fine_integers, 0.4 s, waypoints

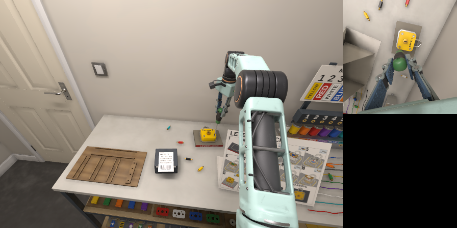R 687 -34 256, 0 0 -100, 82 57 0, 31. Base. Camera 5 146 774, 77 10 -63, 13 -99 0
68733,-3389,25557,-14614,-27806,-55,3076,0,0,0

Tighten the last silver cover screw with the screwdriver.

68650,-3435,24779,-20850,-23547,-79,2,5,9,0
